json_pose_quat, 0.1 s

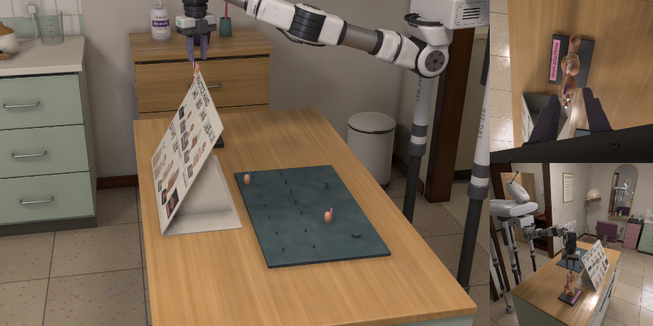R 808 -323 266, 0 0 -100, -98 -22 0, 31. Base. Camera 1308 1527 825, -30 -85 -43, -94 33 0
{"arm": {"position": [0.808, -0.323, 0.266], "rotation": [0.001, 0.780, -0.626, 0.000], "gripper": 0.031}, "base": [0.000, 0.000, 0.000]}

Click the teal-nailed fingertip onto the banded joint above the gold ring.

{"arm": {"position": [0.806, -0.284, 0.283], "rotation": [-0.003, 0.754, -0.656, -0.002]}}
